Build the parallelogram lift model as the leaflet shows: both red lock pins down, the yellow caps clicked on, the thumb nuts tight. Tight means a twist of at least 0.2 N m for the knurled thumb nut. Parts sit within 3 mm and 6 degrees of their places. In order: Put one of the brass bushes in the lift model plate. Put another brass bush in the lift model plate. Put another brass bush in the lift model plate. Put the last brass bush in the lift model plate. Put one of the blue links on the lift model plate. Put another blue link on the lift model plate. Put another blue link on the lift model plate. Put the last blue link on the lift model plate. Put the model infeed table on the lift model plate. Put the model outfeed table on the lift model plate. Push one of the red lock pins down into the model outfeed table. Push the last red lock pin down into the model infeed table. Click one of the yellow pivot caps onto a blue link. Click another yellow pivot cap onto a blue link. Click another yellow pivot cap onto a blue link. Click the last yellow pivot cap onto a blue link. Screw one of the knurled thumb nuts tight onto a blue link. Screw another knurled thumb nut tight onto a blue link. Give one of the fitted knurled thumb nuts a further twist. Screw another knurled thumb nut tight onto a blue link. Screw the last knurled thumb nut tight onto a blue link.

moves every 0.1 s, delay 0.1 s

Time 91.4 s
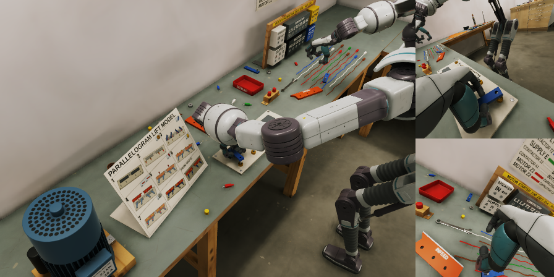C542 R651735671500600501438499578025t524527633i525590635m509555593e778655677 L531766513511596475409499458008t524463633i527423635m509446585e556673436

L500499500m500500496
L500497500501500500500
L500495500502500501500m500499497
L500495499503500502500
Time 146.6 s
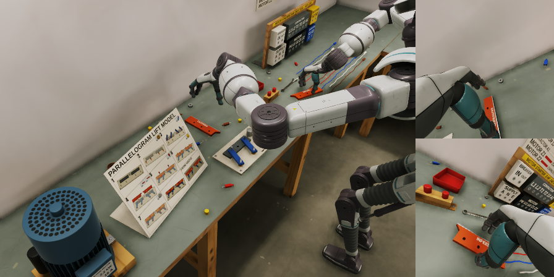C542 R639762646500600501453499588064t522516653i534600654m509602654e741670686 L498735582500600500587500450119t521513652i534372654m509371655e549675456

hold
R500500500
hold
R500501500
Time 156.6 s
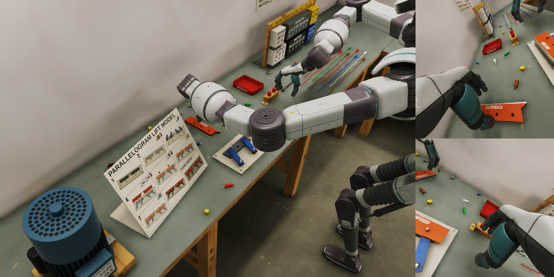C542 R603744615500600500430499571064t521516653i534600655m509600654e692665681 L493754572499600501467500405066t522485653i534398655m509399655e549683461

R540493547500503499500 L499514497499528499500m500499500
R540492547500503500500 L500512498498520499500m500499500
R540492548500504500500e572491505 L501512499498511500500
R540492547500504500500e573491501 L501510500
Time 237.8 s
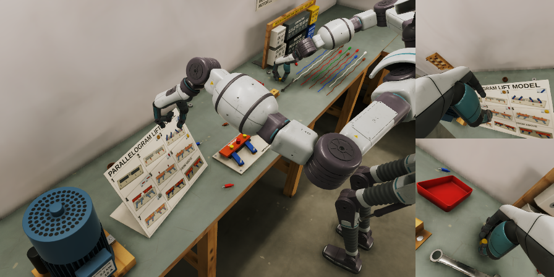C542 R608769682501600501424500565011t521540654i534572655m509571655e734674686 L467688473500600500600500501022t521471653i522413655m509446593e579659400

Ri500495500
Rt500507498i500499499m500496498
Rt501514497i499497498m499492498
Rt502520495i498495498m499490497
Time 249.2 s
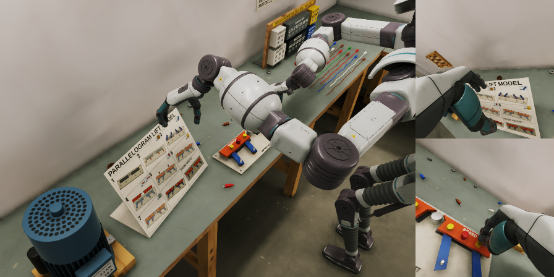C542 R578752582500600501425500566000t521562647i534562652m507565652e661682662 L476693485499600500600501504092t522496653i534384655m509383654e578660401

R531495547500505500500t499480502i500515501m501514501 L537521548500497499500t500489500i500511500m500511500
R534496552500506500500t500487501i499512500m501511500 L537524548500497499500t500490500i500510500m500511500
R534497553500506500500i498509500m501507500 L536523548500497499500t500491500i500510500m500511500
R535497553500506499500m501504500 L535522547500496499500t500492500i500510500m500511500
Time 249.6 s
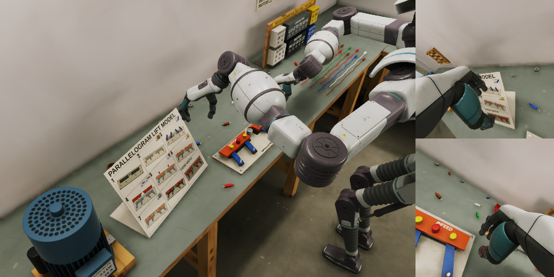C542 R591749602500600501430499571031t519533652i536583656m507584655e680679674 L493703506499600500599501510063t522482653i534397655m509399655e573664407

R535496553500506499500t501498500 L533523548500496499500t500493500i500511500m500505500e478520531
R535496553500506499500 L528524551500497499500t500499500i500506500m500505500e475521540
R535496554501507500500i499500499 L522524554499497499500t500498500i500505500m500504500e474525545
R534496553500507500500t501500500i499499499m501499499 L514526556499497499500m500502500e474528553
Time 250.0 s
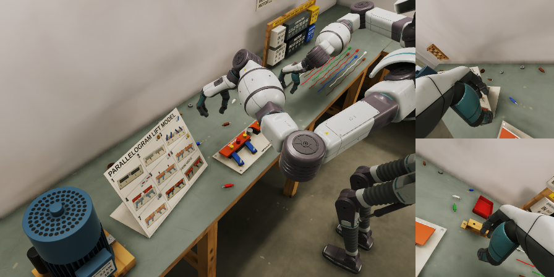C542 R604747621500600501435500576039t520529653i535588655m508588655e705675683 L506711523499600500599501515045t522474653i534409655m509408655e565672419

R534496553500506500500 L506526557500496500500t500489498i499507499m500505499e476527557
R535496553500506499500t501500501 L498527557500496500500t500499500i500501500m500501500
R535496553500506500500 L491525557500497500500
R534495554500506500500e560488497 L484524556500497500500t500504501
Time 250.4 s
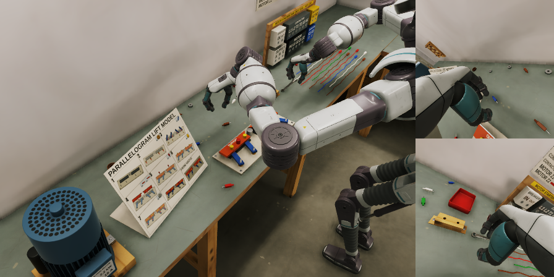C542 R621745646501600501444500583038t521528653i534587655m509587654e732671687 L510723550500600500598500521033t522468652i533415654m509414654e555684442

R535496554500506500500e558488494 L478524554500496501500i500499500
R535495553501506500500e553490491 L472523552500496501500
R535496552500506500500e551492489 L470523551500497501500
R534496553500507500500 L468521550500497501500
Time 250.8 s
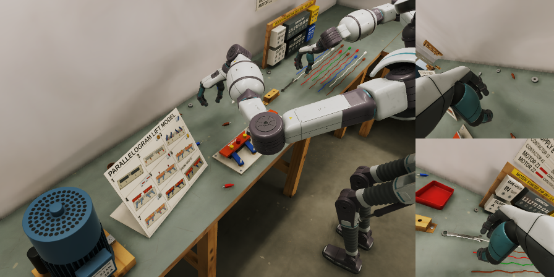C542 R636743669501600501451499587038t521528654i534587655m509587654e756666684 L502733572501600499597499526039t522472653i534412655m509413654e550691467

R535497554500507500500 L467522549500497501500e499507558
R535496554501506500500 L467522550501496502500e502504559
R535495553500506500500 L468523549501496502500e505503561
R535495553500506500500 L469526547e508503562
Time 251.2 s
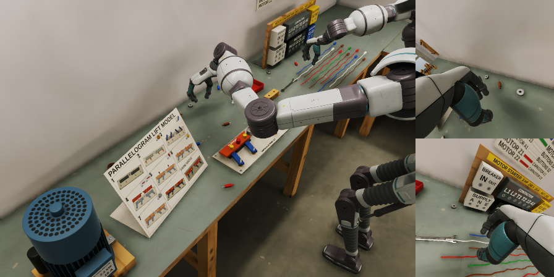C542 R651742691501600501459500591038t521528654i534587654m509587654e775663679 L489742594501600499595499531039t522472653i534412655m509413654e550694492

R535496553500506500500 L471529544500499502500e512503559
R535496553501506500500 L476530535501499502500e513504549
R535496553501507500500 L483529524e512505536
R535495553501507500500 L490525511
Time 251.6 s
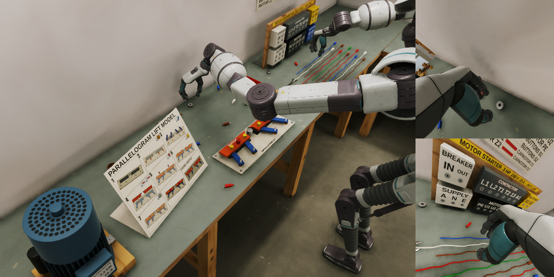C542 R666740713501600500467500594038t521528654i534587655m509587654e787662673 L478753612501600499594499533039t522472653i534412655m509413654e555695518

R534494553501506500500 L495518503
R535495553501506500500 L497512498
R535496552500506500500 L499506499
R535496553
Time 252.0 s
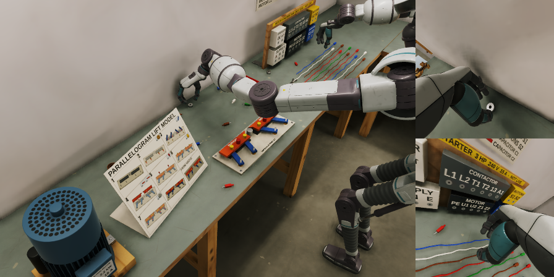C542 R681738735501600500476500597038t521528654i534587654m509587654e794661669 L476762615500600499594500534039t522472653i534412655m509413654e557697523

R534496552501502500500
R529496545
R523497536
R516498525
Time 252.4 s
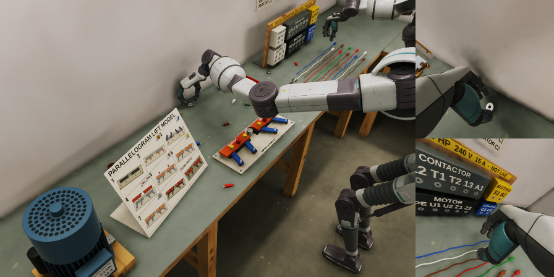C542 R695736756501600500480501598038t521528654i534587654m509587654e796660668 L476762615500600500594501534039t522472653i534412655m509413654e557698523

R511498517
R505499508
hold
R500500500
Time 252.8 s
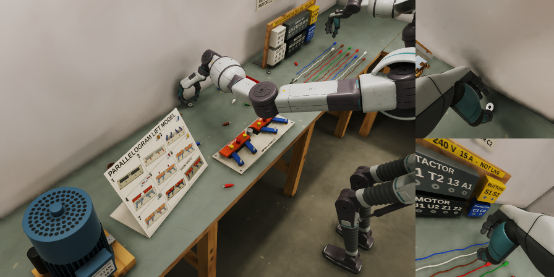C542 R700735763501600500480500598038t521528654i534587654m509587654e796660668 L476762615500600500594501534039t522472653i534412655m509413654e557698523

hold
L500501500
L501507500
L502514500
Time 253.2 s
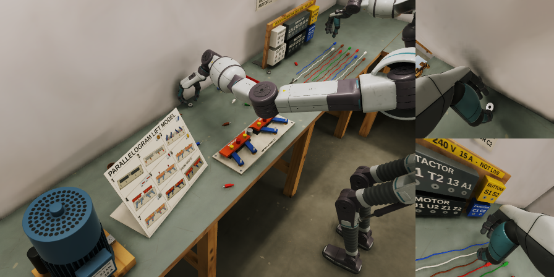C542 R700735763501600500480500598038t521528654i534587654m509587654e796660668 L476762615500600500594501534039t522472653i534412655m509413654e557698523

L502517500
L501515500
L500511500
L500507500
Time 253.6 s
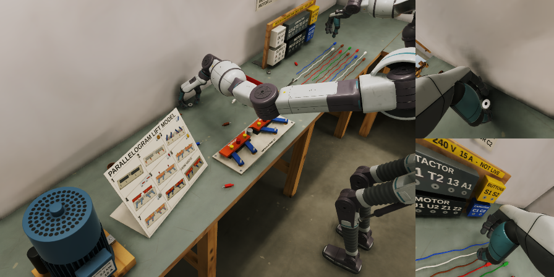C542 R700735763501600500480500598038t521528654i534587654m509587654e796660668 L476769615500600500594500534039t522472653i534412655m509413654e559700524

L500503500
hold
Lt500498500i500502500m500501500
Lt500495500i500506500m500505500
hold
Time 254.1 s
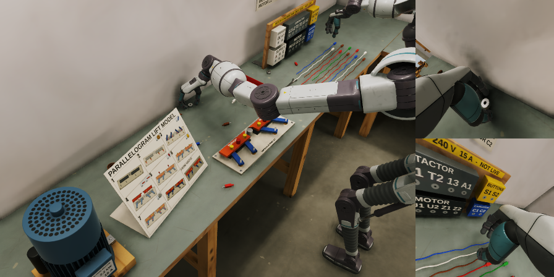C542 R700735763501600500480500598038t521528654i534587654m509587654e796660668 L476769615500600500594500534038t522472653i534412655m509413654e559701524

Lt500495500i500506500m500505500
L499503499t500494500i500506500m500505500
Li500506500m500505500
Lt500494500i500506500m500505500
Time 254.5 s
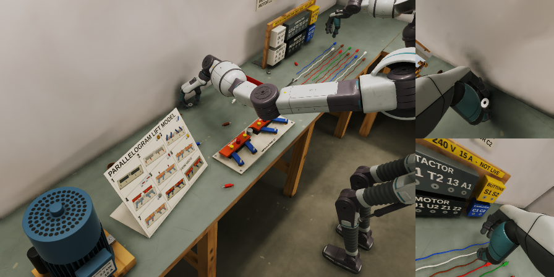C542 R700735763501600500480500598038t521528654i534587654m509587654e796660668 L477769615500600500594500533029t521469654i534420655m509419655e559701524

Lt500493500i500506500m500505500
Lt500492499i500506500m500505500
Lt500494499i500507500m500505500
Lt500492498i500503499m500501499
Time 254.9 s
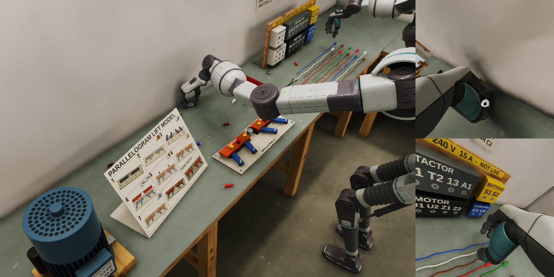C542 R700735763501600500480500598038t521528654i534587654m509587654e796660668 L477769615500600500594500533020t521466654i534426655m509425655e559701524

Lt501488497i499504498m500502498
Lt501483495i498505497m500504497
Lt501484496
Li499507498m500506498
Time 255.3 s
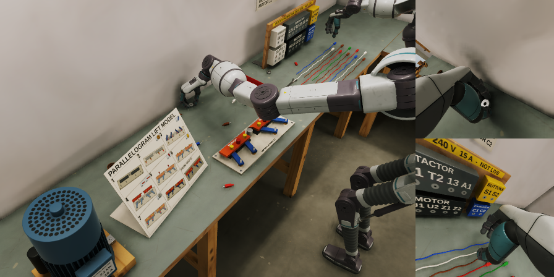C542 R700735763501600500480500598038t521528654i534587654m509587654e796660668 L476769615500600500594500534018t521464654i534427655m509425654e559701524

hold
hold
L499495499499502500500
L500485498499506500500
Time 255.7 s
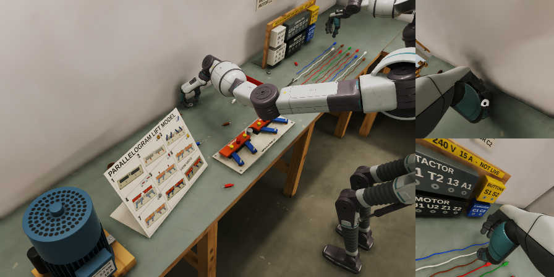C542 R700735763501600500480500598038t521528654i534587654m509587654e796660668 L476769615500600500594500534017t521464654i534427655m509425654e559701524

L504471495500515500500e486490466
L510464488500524500500e481488447
L518465476500532500500e481490429
L526472468500536499500e486492418
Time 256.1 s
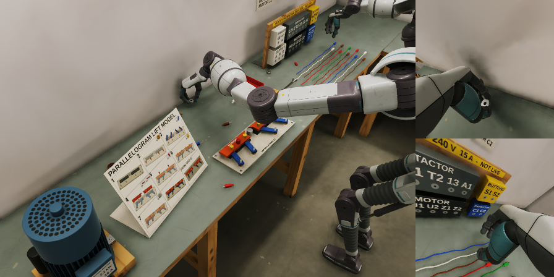C542 R700736764501600500480500598038t521528654i534587655m509587654e796661668 L478759613499600499599501514017t521463653i534427655m509425655e554698512

L532481461500537499500e492493414
L535489459501537498500e497492418
L537495458500537498500e503491421
L537498458500537498500e507489427
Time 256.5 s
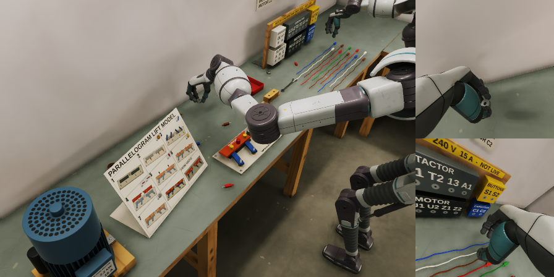C542 R700735763501600500480500598038t521528654i534587654m509587654e796660668 L490751599498600499593501463017t521463653i534427655m509425655e550695479

L539499460500537498500e509486435
L540500461500537498500
L542500464501538498500t502486497i498508497
L544500466500538497500
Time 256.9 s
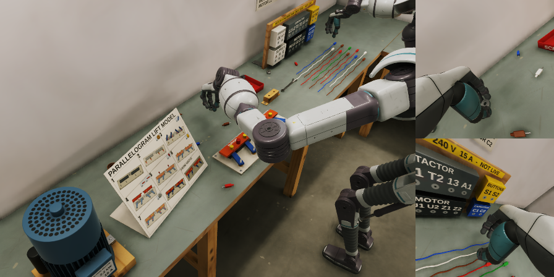C542 R700735763501600500480500598038t521528654i534587654m509587654e796661668 L506750582498600498562500421017t521463653i534427655m509425655e553690451

L546500469500537497500
L547500473500537498500
L549500477500537498500e508492479
L551500480500538498500e505494487
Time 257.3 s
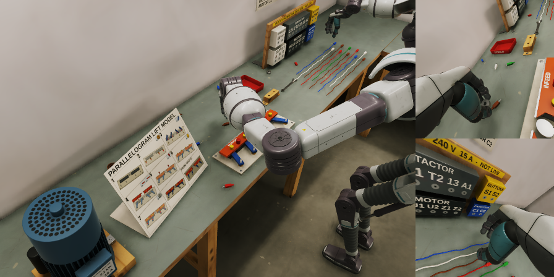C542 R700735763501600500480500598038t521528654i534587654m509587654e796661668 L525750569498600499513499401017t522464654i534427655m509425654e558685436

L552500483499538498500
L554501487499538498500
L554500490499537498500
L554500492499537498500
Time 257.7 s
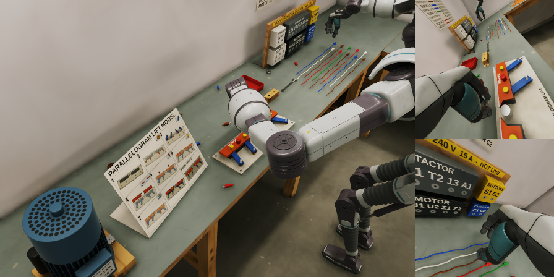C542 R700735763501600500480500598038t521528654i534587654m509587654e796661668 L546750562498600500460499408017t522464654i534427655m509425654e560684432

L555502492499535498500e495506514
L554503493499531498500e495505513
L548504493499520498500
L541506494
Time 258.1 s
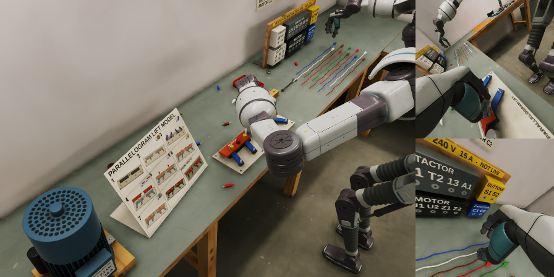C542 R700735763501600500480500598038t521528654i534587654m509587654e796660668 L568751558499600500422499438017t522464654i534427655m509425654e558686435

L528507496
L515508498
L505507500
L501506500
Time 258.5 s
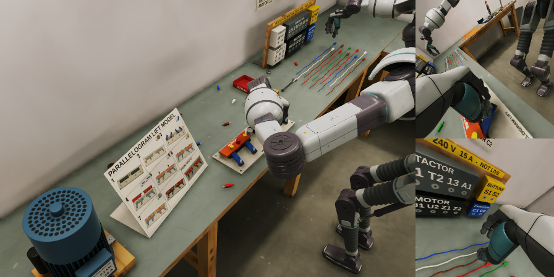C542 R700735763501600500480500598038t521528654i534587654m509587654e796660668 L581754556500600499418499443017t522464654i534427655m509425654e559688435

L500503500
hold
hold
L500503500
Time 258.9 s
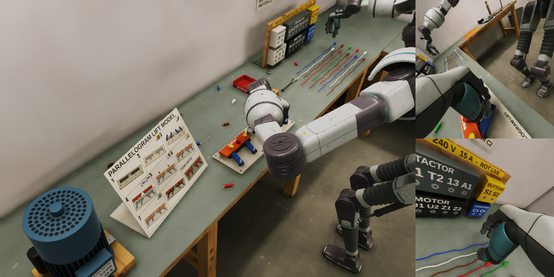C542 R700735763501600500480500598038t521528654i534587654m509587654e796660668 L581755556500600499418500443017t522464654i534427655m509425654e559689435

L500506499501500500500
L500507499
L500505500
L500505501
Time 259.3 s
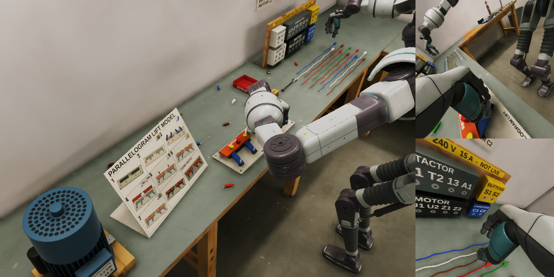C542 R700735763501600500480500598038t521528654i534587654m509587654e796660668 L581757556500600500418500443017t522464654i534427655m509425654e560689435

L500507500
L500507500
L500506500500501500500
L500504500500508500500
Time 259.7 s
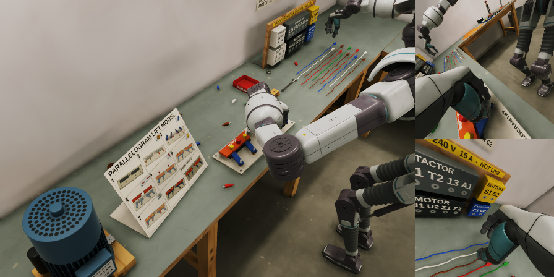C542 R700735763501600500480500598038t521528654i534587654m509587654e796660668 L581760556500600500417500444017t522464654i534427655m509425654e560691435

L500501499500515500500
L500501499500520500500e493503518
L500501499499521500500
L500501499499520500500
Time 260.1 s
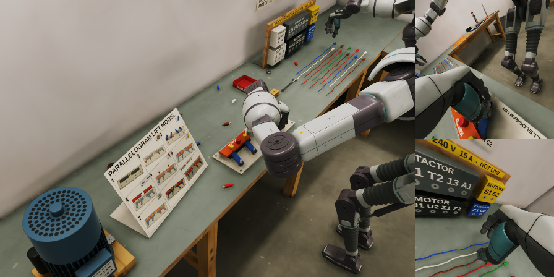C542 R700735763501600500480500598038t521528654i534587654m509587654e796660668 L581760556500600500407500463017t522464654i534427655m509425654e558692440

L500501499500519500500t501489497i499506498m499505498
L500501499500512500500t500496499i500502499m500502499
Lt500501500i500499500m500499500
hold
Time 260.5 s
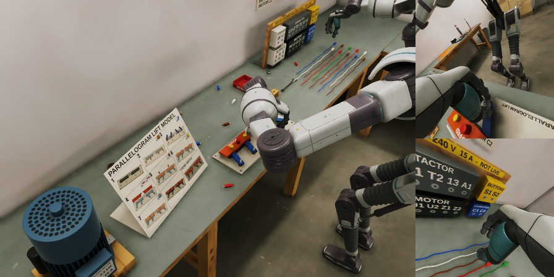C542 R700735763501600500480500598038t521528654i534587654m509587654e796660668 L581760556500600500401501483018t522465654i534427655m509425654e556694446

Li500499500m500499500
Lt500501500i500499500m500499500
Lt500503500i500497500m500497500
Lt500506500i500492500m500492500
Lt500505499i500491500m500492500
Lt500501499m500495500
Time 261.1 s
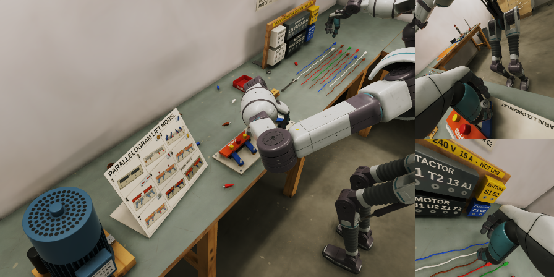C542 R700735763501600500480500598038t521528654i534587654m509587654e796660668 L581761556500600500401500483029t521470654i534421655m509419654e556694447

Lt500498500m500499500
Lt500497500
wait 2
L506500502
L512500504500501501500
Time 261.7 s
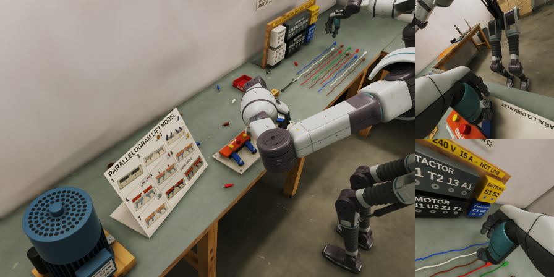C542 R700735763501600500480500598038t521528654i534587654m509587654e796660668 L581761556500600500401500483032t521468653i534416655m509416654e556694447

L511500508
L508500512
L508500513t499491499
L510500510t498488498
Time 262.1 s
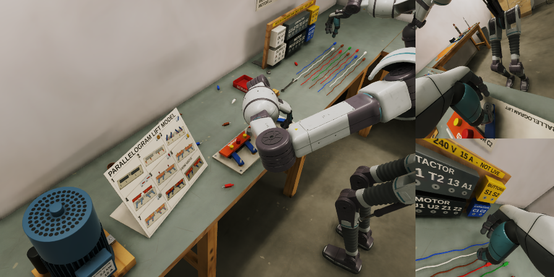C542 R700735763501600500480500598038t521528654i534587654m509587654e796660668 L584760559499600500401499484040t523476654i534416655m509416654e556695449

L513500505t500486498e498500504
L514500500t502485498
L513499494t505487498
L510500490t506491499
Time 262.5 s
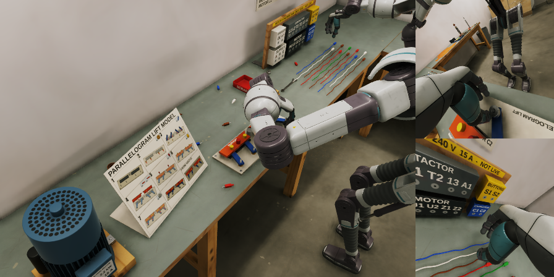C542 R700736764501600500480500598038t521528654i534587654m509587654e796661668 L588761562499600500401499484032t516468653i534416655m509416654e555696452

L506500487t507496500
L501500486t508500500
L497500487t505504501
L493501490t502506501
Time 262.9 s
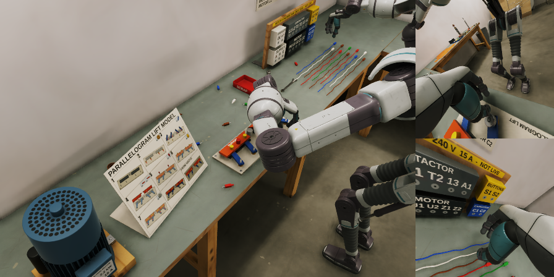C542 R700735763501600500480500598038t521528654i534587654m509587654e796661668 L591760557499600500401499484022t523458652i534416655m509416654e556695448

L490500493t500508502
L488500497t499509502
L488501503t497511502
L489501507t495512502
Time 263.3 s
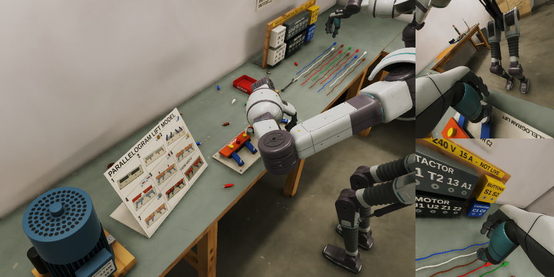C542 R700735763501600500480500598038t521528654i534587654m509587654e796661668 L588760554500600500401500484024t527460652i534416655m509416654e557694444

L491501512500500500500t492512502
L494501515t489511501
L500501516t487505500
L505500515t489498499
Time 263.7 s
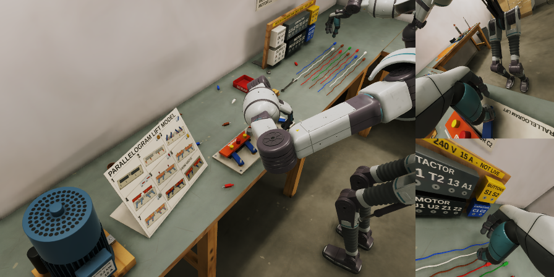C542 R700735763501600500480500598038t521528654i534587654m509587654e796661668 L584760557500600500401499483039t527475654i534416655m509416654e556695447

L509500511t493494499e497501510
L511500506t497492499
L512500500t500492499
L511500496t503492499
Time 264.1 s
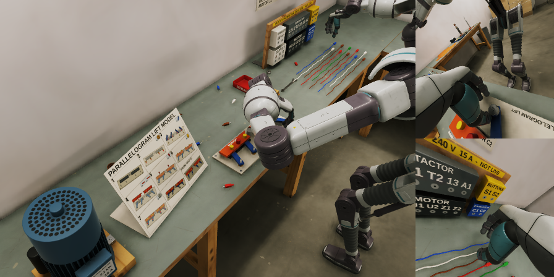C542 R700735764501600500480500598038t521528654i534587654m509587654e796661668 L587761561499600500401499484038t515474653i534416655m509416654e555696452

L509500491t505492500
L507500488t508493500
L503500486t511496500
L498500485t513500501
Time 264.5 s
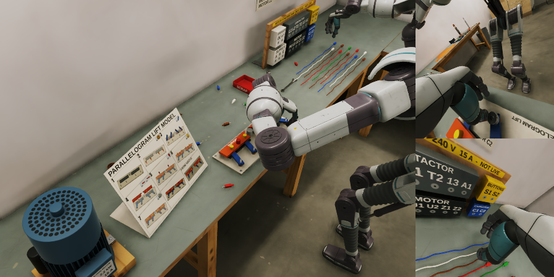C542 R700735764501600500480500598038t521528654i534587654m509587654e796661668 L590760560499600500401499484030t512466652i534416655m509416654e556696450

L492500487t512505502
L489501491t507507502
L487501496t504509502
L487501501t500511502
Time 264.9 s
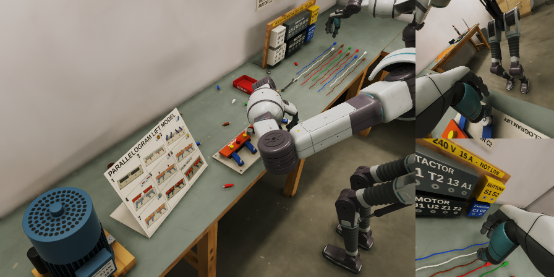C542 R700735763501600500480500598038t521528654i534587654m509587654e796661668 L589760554500600500401500484023t526460652i534416655m509416654e557694445

L489501507t497509501
L492500511t494508501
L495500513t491506501
L499500515t490503500
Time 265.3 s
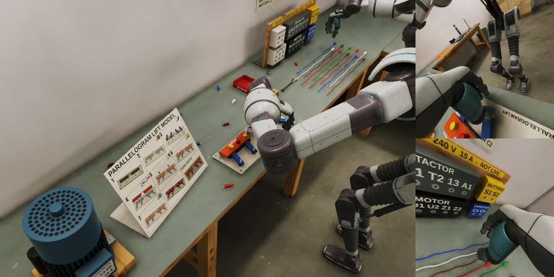C542 R700735763501600500480500598038t521528654i534587654m509587654e796661668 L585760555500600500401500483034t531470654i534416655m509416654e556694446

L504501514t489497499e496501513
L508500512t490492499
L511499507t493489499
L513500502t497488499
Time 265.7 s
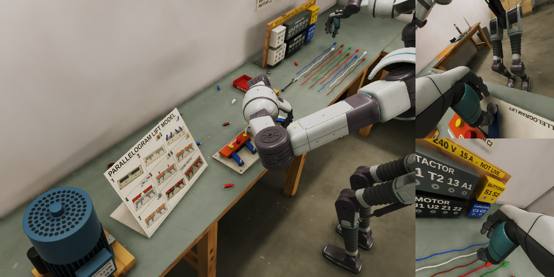C542 R700735764501600500480500598038t521528654i534587654m509587654e796661668 L585761561499600500401499483042t519478654i534416655m509416654e555695451

L512500496t501489499
L510500492t504491499
L507500488t507493499
L504500486t509496499
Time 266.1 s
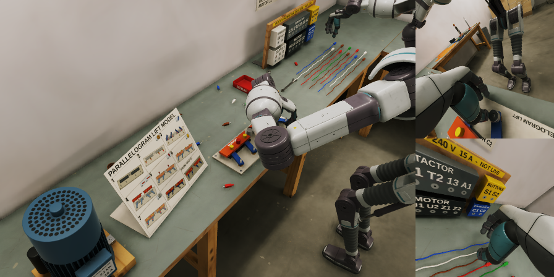C542 R700735764501600500480500598038t521528654i534587654m509587654e796661668 L590760560499600500401499484030t513466653i534416655m509416654e555696451

L499500486t510500500
L495500488t509505501
L495501493t505507502
L497501497t503509502
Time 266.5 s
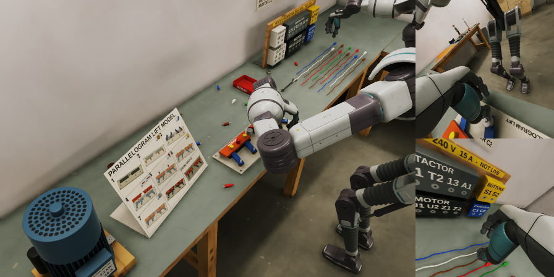C542 R700735763501600500480500598038t521528654i534587654m509587654e796661668 L590760555499600500401499484023t522459651i534416655m509416654e557694446

Lt502510503
Lt500511502
Lt498511502
Lt496511502
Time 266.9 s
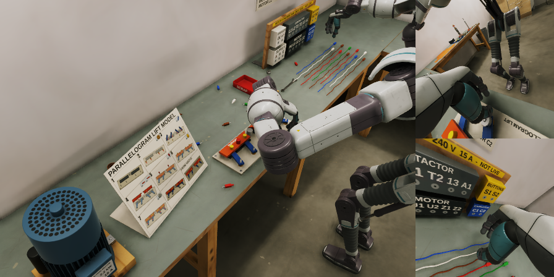C542 R700735763501600500480500598038t521528654i534587654m509587654e796661668 L590760554499600500401499484027t527463653i534416655m509416654e557694445

L495502500t495510502
L491502499t494508501
L488502502t493507501
L487501506t492507500
